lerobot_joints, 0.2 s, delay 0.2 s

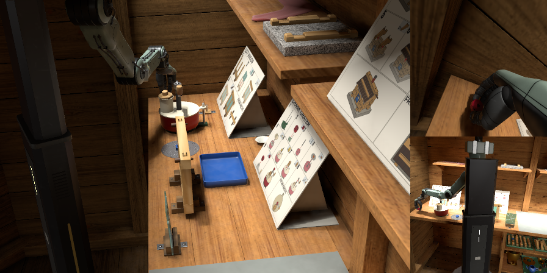R joints -51 37 53 -2 -53 3, 539 577 67, 0 0 -100, 67 74 0, 24, tips 20 33 149, 31 76 150, 8 76 150, -13 52 68. Torso joints 763. Base. Camera -329 -1539 954, 40 80 -44, 88 -47 -4
{"j1.pos": -50.5, "j2.pos": 36.7, "j3.pos": 53.4, "j4.pos": -2.2, "j5.pos": -53.3, "j6.pos": 3.2, "grip.pos": 21, "thumb_x.pos": 19.6, "thumb_y.pos": 32.6, "thumb_z.pos": 148.5, "index_x.pos": 30.9, "index_y.pos": 75.7, "index_z.pos": 150.3, "middle_x.pos": 7.7, "middle_y.pos": 76.4, "middle_z.pos": 149.8, "ring_x.pos": -13.3, "ring_y.pos": 52.1, "ring_z.pos": 67.7, "t1.pos": 762.9, "forward.pos": 0.0, "left.pos": 0.0, "turn_left.pos": 0.0}

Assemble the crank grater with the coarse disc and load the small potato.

{"j1.pos": -50.6, "j2.pos": 36.7, "j3.pos": 53.4, "j4.pos": -2.2, "j5.pos": -53.4, "j6.pos": 3.3, "grip.pos": 9, "thumb_x.pos": 21.2, "thumb_y.pos": 52.0, "thumb_z.pos": 143.4, "index_x.pos": 29.1, "index_y.pos": 64.8, "index_z.pos": 147.1, "middle_x.pos": 8.1, "middle_y.pos": 68.5, "middle_z.pos": 146.8, "ring_x.pos": -13.3, "ring_y.pos": 52.2, "ring_z.pos": 67.7, "t1.pos": 804.9, "forward.pos": 0.0, "left.pos": 0.0, "turn_left.pos": 0.0}
